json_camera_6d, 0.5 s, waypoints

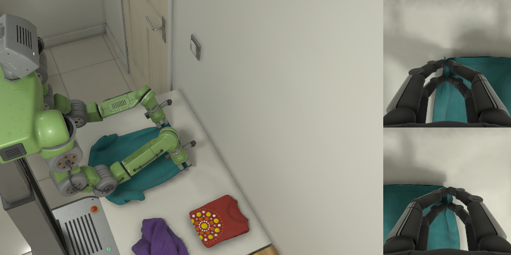R -31 164 1892, 25 47 84, 43 73 -53, 0, tips 18 -7 147, 18 7 148, -18 8 148, -18 -8 148. L -139 -18 2025, 25 47 85, 43 73 -53, 0, tips 18 5 147, 18 -10 147, -18 -9 148, -18 7 147. Base. Camera 1658, 5 -61 -79
{"right": {"position": [-0.031, 0.164, 1.892], "rotation": [0.870, -0.493, 0.020, 0.426, 0.730, -0.535], "gripper": 0.000, "thumb": [0.018, -0.007, 0.147], "index": [0.018, 0.007, 0.148], "middle": [-0.018, 0.008, 0.148], "ring": [-0.018, -0.008, 0.148]}, "left": {"position": [-0.139, -0.018, 2.025], "rotation": [0.871, -0.491, 0.021, 0.425, 0.732, -0.533], "gripper": 0.000, "thumb": [0.018, 0.005, 0.147], "index": [0.018, -0.010, 0.147], "middle": [-0.018, -0.009, 0.148], "ring": [-0.018, 0.007, 0.147]}, "base": [0.000, 0.000, 0.000]}

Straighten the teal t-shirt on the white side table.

{"right": {"position": [-0.013, 0.169, 1.913], "rotation": [0.900, -0.406, 0.161, 0.426, 0.731, -0.533], "gripper": 0.000, "thumb": [0.018, 0.025, 0.127], "index": [0.018, -0.038, 0.114], "middle": [-0.018, -0.037, 0.114], "ring": [-0.018, 0.034, 0.116]}, "left": {"position": [-0.120, -0.014, 2.047], "rotation": [0.900, -0.405, 0.163, 0.426, 0.733, -0.531], "gripper": 0.000, "thumb": [0.018, -0.025, 0.127], "index": [0.018, 0.034, 0.115], "middle": [-0.018, 0.035, 0.116], "ring": [-0.018, -0.034, 0.116]}, "base": [0.000, 0.000, 0.000]}
